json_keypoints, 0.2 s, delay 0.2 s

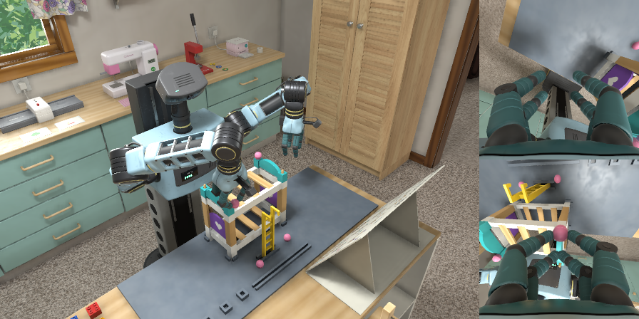R 465 -124 279, -24 17 -96, -3 -99 -17, 17, tips 19 -15 130, 19 19 130, -19 4 131, -19 -6 131. L 346 258 200, 0 0 -100, 49 -87 0, 38, tips 19 27 131, 19 -27 131, -19 -27 131, -19 27 131. Base. Camera 1069 -591 923, -63 53 -57, 66 75 -4
{"right": {"points": [493.5, -144.4, 393.5, 465.3, -105.5, 282.0, 464.2, -142.3, 275.7], "thumb": [18.8, -14.7, 130.3], "index": [18.6, 18.8, 130.5], "middle": [-18.6, 4.4, 131.4], "ring": [-18.6, -6.4, 131.3]}, "left": {"points": [346.2, 258.5, 320.4, 360.1, 233.1, 200.4, 331.4, 283.7, 200.4], "thumb": [18.6, 27.2, 131.1], "index": [18.6, -27.1, 130.9], "middle": [-18.6, -26.8, 131.3], "ring": [-18.6, 26.8, 131.4]}, "base": [0.0, 0.0, 0.000]}

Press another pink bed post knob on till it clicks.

{"right": {"points": [393.4, -137.7, 399.0, 364.7, -106.3, 286.2, 364.1, -128.2, 282.5], "thumb": [18.8, -7.0, 127.0], "index": [18.6, 5.8, 125.7], "middle": [-18.6, -10.9, 122.7], "ring": [-18.6, 9.5, 123.5]}, "left": {"points": [345.7, 257.9, 320.7, 359.7, 232.5, 200.7, 331.1, 282.9, 200.7], "thumb": [18.6, 28.0, 130.8], "index": [18.6, -26.9, 131.7], "middle": [-18.6, -26.9, 131.2], "ring": [-18.6, 26.6, 131.5]}, "base": [0.2, 0.0, 0.000]}
